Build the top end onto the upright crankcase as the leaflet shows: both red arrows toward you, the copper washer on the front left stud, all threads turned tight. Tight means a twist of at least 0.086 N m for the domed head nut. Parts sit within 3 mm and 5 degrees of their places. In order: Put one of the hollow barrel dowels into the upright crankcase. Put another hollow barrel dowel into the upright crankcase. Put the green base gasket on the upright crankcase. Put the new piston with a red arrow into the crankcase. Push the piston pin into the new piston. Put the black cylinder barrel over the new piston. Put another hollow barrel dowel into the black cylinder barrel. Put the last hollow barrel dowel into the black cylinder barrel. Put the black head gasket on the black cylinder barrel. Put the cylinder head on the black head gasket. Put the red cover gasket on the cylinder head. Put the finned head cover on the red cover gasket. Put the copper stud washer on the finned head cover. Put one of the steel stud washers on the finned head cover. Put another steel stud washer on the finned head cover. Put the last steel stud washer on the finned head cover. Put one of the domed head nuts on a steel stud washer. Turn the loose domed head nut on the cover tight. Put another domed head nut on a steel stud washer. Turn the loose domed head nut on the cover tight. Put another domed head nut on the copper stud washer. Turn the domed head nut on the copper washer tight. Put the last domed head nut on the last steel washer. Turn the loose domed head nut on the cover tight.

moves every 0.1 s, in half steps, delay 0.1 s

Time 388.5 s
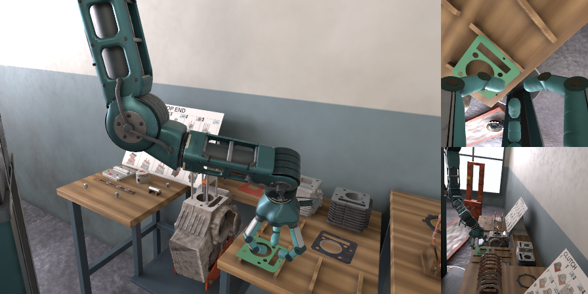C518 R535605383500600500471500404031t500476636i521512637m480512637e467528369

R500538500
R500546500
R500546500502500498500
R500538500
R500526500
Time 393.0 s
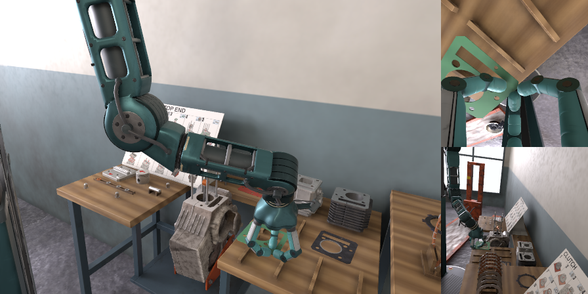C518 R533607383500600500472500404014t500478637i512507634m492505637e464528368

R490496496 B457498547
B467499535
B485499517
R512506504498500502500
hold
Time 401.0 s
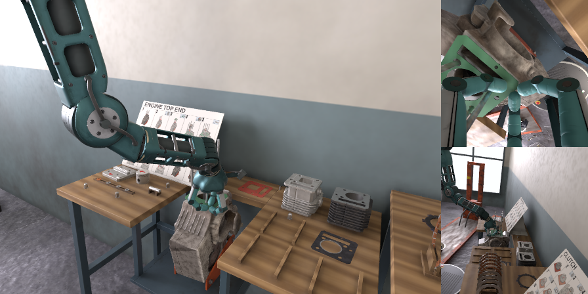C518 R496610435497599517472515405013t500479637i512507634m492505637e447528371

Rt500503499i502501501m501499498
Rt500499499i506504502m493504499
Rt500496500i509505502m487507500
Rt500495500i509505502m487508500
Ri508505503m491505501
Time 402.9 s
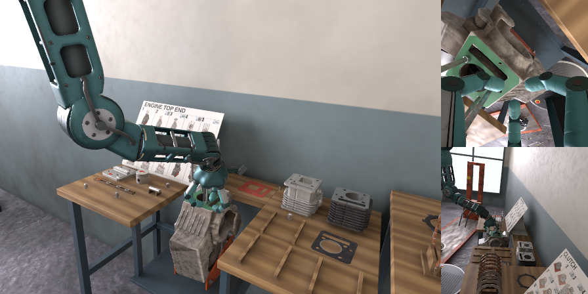C518 R497605434497599517472515405034t500475637i522513636m478513636e445528369

R505454468
R505470476
R502484488
R502494496
hold
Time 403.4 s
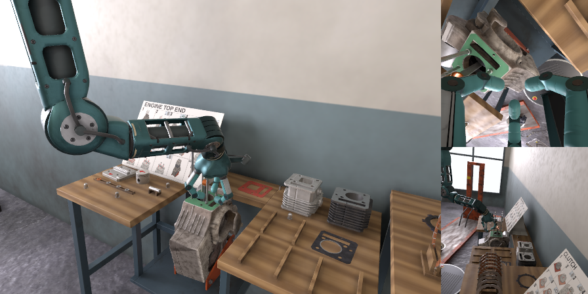C518 R498596428497599517472515405034t500475637i522513636m478513636e441529364

hold
R486502490500494500500t500497500i503502500m497502500
R470504479498486502500t500492502i507504503m493504503
R445504461498474504500t500489507i512507510m488507510
R425502448498462504500t500487513i512507513m488507513
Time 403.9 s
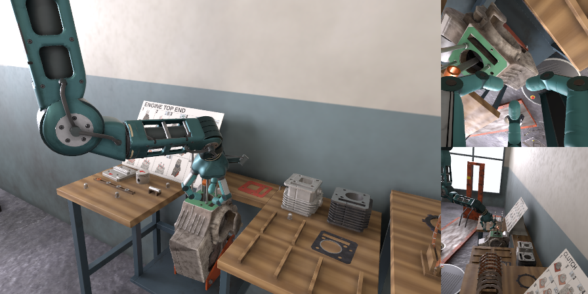C518 R495596426496599516476515404041t500471637i525514637m475514637e439529363

R415496436500450502500i508505510m492505510
R416490430502442500500
R434486427502438498500
R452484423502436494500
R474486419498436488500t500498500
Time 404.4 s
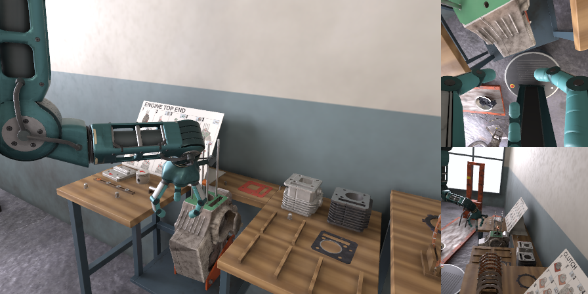C518 R475594409489599513520515403068t500459650i537521650m463521650e427529356

R492490416496436484500
R510496418492438480500
R520500424487440476500
R529504437483442472500
R535506453483442470500
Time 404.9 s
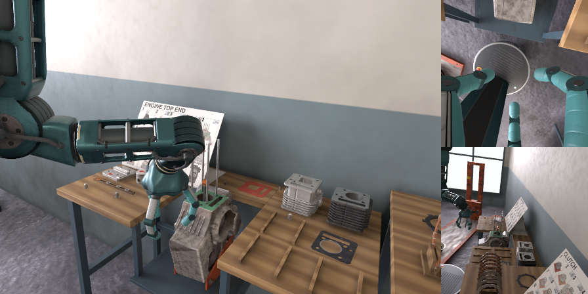C518 R474592388500600506570504429069t500457650i537521650m463521650e422528357

R533506475483442472500
R526502497485442474500
R512498520488440478500
R499496538490438482500
R481498552492440488500
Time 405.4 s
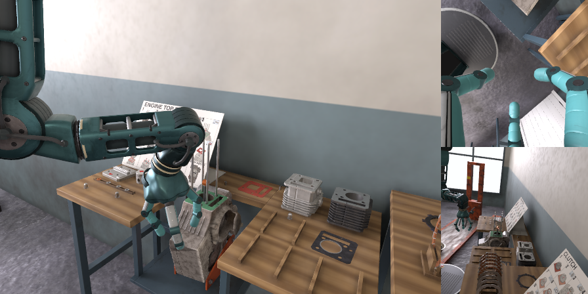C518 R481593384523597500594478475069t500457650i537521650m463521650e423528356

R465500561494442492500
R455502561494444494500
R453504555494442494500
R463506539492442492500
R477508523490440490500
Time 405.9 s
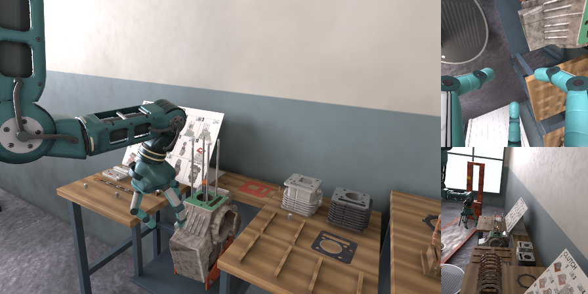C518 R473593398530595508591470528069t500457650i537521650m463521650e426528351

R494506512488438486500
R508502504486438484500
R518498498482440482500
R524494495480440482500
R528490493476440483500
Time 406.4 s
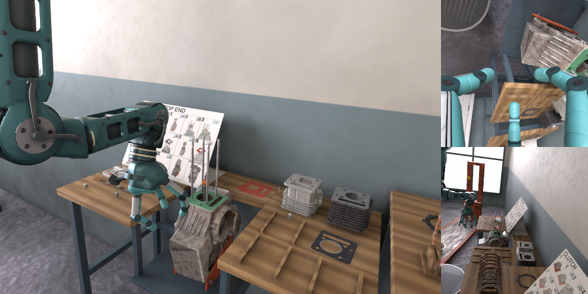C518 R472594401535592514558467575069t500457650i537521650m463521650e429528350

R530486489474440483500
R528482487470442485500
R526480485468444487500
R522476488466446489500
R520474488462446491500
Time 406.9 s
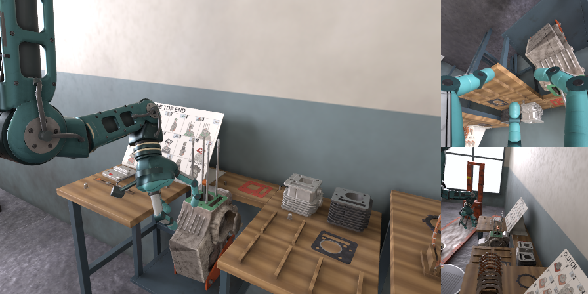C518 R479590399541590512506484599069t500457650i537521650m463521650e430528349

R516474496464446491500
R514474506466444493500
R507476524472442493500
R499478542476442491500
R483478562484442490500
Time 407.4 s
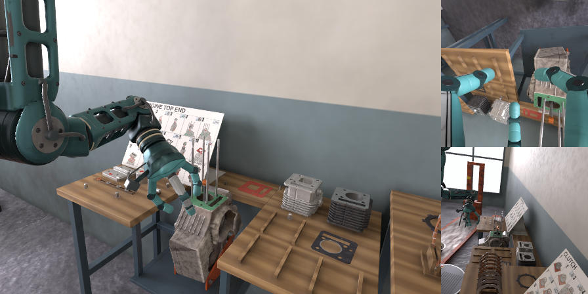C518 R483583399543590506457515589069t500457650i537521650m463521650e431528349

R470478581490444490500
R456476597498448490500
R444476605502452492500
R441474611504456494500
R439476611506460496500
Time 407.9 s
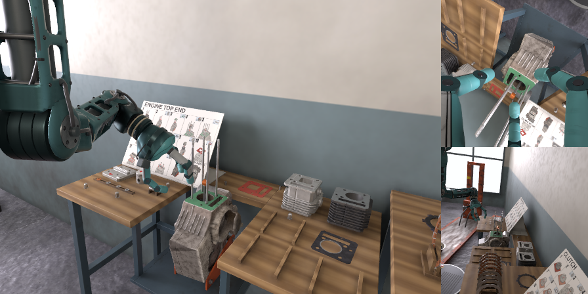C518 R475577421546587520423527558069t500457650i537521650m463521650e435529354

R441476613508466496500
R441480613506470496500
R441482615506472498500
R441482615506474498500
R439482615506476498500
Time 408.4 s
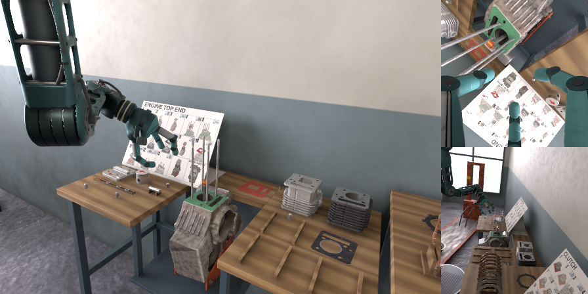C518 R459571451541583537410529533069t500457650i537521650m463521650e433528371

R435484614504476498500
R428486610504478498500
R426486606504480500500
R428486596504482500500
R434484580504484500500
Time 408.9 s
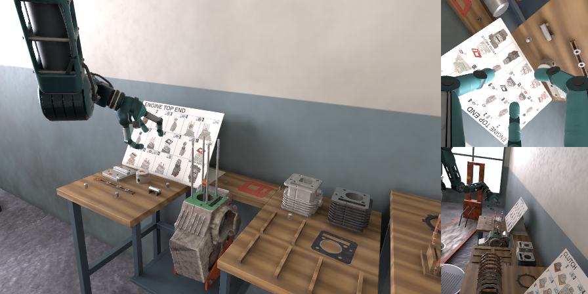C518 R441567481534581548406530516069t500457650i537521650m463521650e424522393

R447488555504488500500
R467490535502492500500
R486496514
R496498504
R500500500
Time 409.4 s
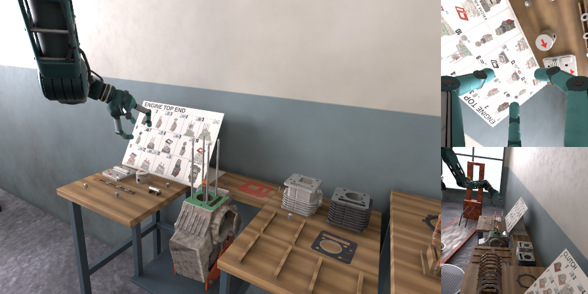C518 R429564494530580552405531508069t500457650i537521650m463521650e418515404

hold
hold
R502508500e502510496
R502522500e502524496
R502538498e502540496
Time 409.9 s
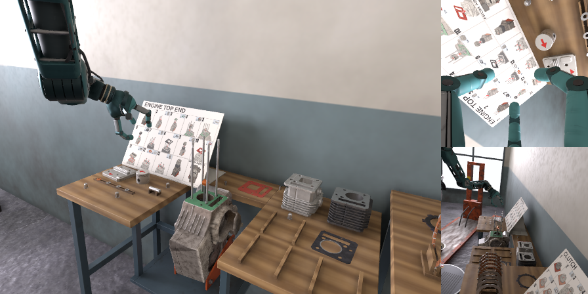C518 R429566494530580552405530507069t500457650i537521650m463521650e418515404

R500548500e502546498
R500558500e500548500
R500554500e500546500
R500548500e502546498
R500544500e502546498
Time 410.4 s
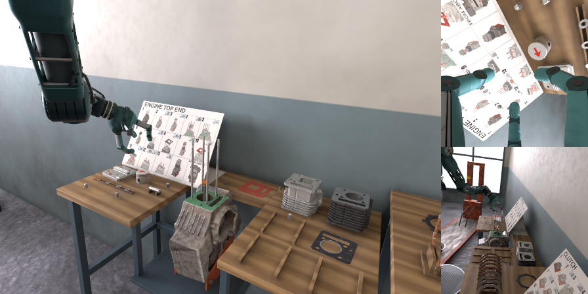C518 R429579494530580552405530507069t500457650i537521650m463521650e418527404

R500546500e502546498
R500546500e502546498
R500542500e502548498
R500532500e502548496
R500518500e502530496
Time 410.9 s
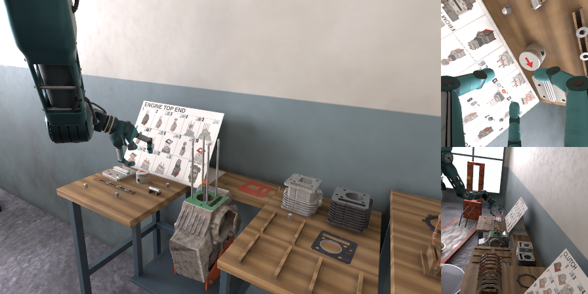C518 R429590494530580552405530508069t500457650i537521650m463521650e418539404

hold
hold
hold
hold
R498510500500498500500
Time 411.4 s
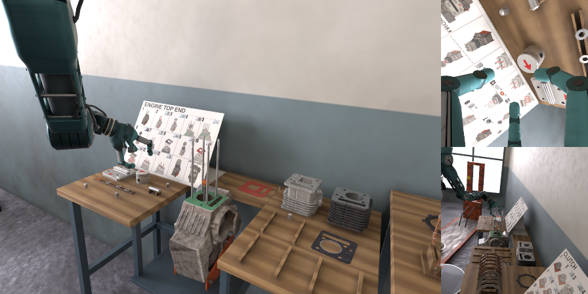C518 R429592494530580552405530508069t500457650i537521650m463521650e418543404

R498520500
R498526498
R500524498
R500516500500498502500
R500506500
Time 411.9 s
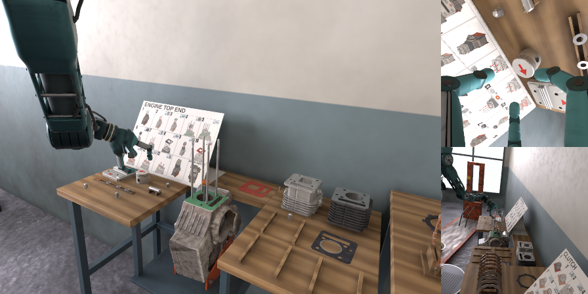C518 R428597494529580553405530507069t500457650i537521650m463521650e418543404

hold
hold
Ri490494502
hold
Ri489494502
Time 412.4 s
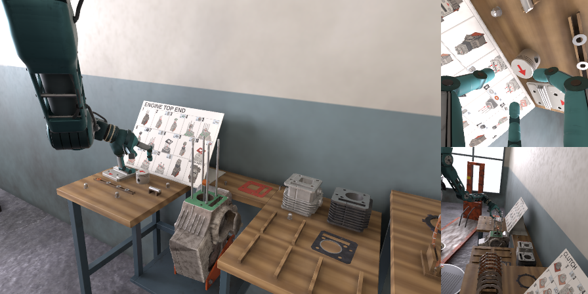C518 R428597494528580553405530506066t500457650i533519652m463521650e418543404

Ri493496500
hold
Ri498499500
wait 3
R500508500
R500518500
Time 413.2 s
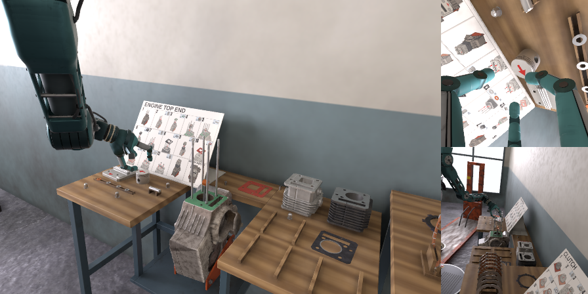C518 R428597494528580553405530506059t500457650i524514653m463521650e418543404

R500532500500502498500
R500542500
R500546500
R500544500
R500536498
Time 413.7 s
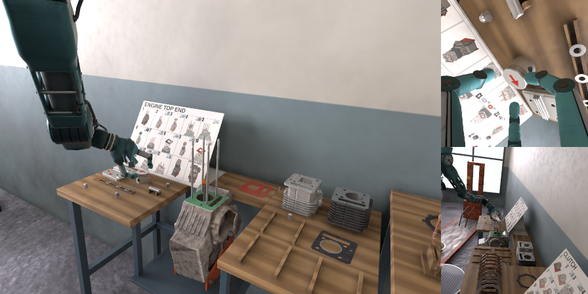C518 R428606494529580553405531507059t500457650i524514653m463521650e417540408

R500526498
R500518498
R500510500
R500506500
hold
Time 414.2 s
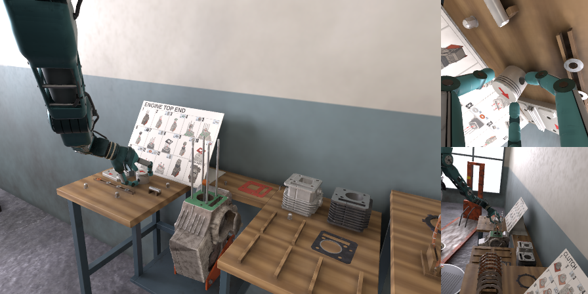C518 R428612494529580553405530507059t500457650i524514653m463521650e415536413

hold
hold
Rt500506502i503502500m509495503
hold
Rm510494502
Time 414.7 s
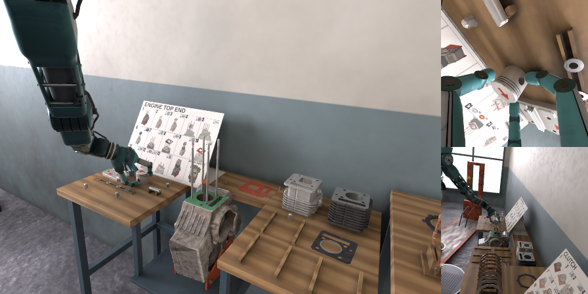C518 R428612494529580553405530507055t500460652i525514653m466519652e414535413

Ri503502500m512493499
Rt500503500i504502500m514492498
Rt500505500m514492498
Rt500508499i504502501m515491497
Rt500512497m517490494
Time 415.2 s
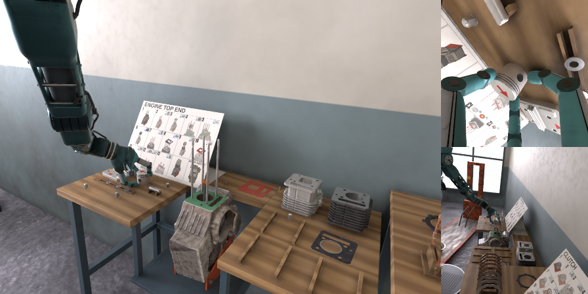C518 R428612494529580553405530507052t500459654i528516652m474515654e414535413

Rt500515496i502501502m519489492
Rt500518494i501501502
hold
R502504498t500505498i499499499m506497496
Rt500507499m507496496
